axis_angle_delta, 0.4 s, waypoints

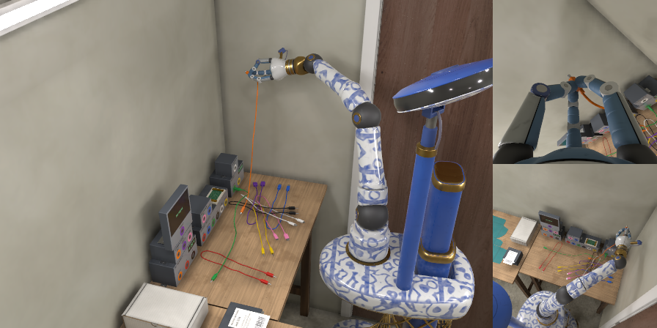R 554 -391 1406, 97 -11 -23, -23 3 -97, 1, tips 0 -4 142, 11 3 146, -11 2 146. Base. Camera 140 1453 2189, 20 -82 -54, -98 -21 -4

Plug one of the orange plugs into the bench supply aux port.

position: -0.1 1.1 7.0; rotation: -0.09 -1.00 0.00 5.3; gripper: 0.1; thumb: 0.0 0.7 -0.4; index: -2.0 -0.8 -1.3; middle: 2.0 -0.8 -1.3
base: 0.0 0.0 0.0
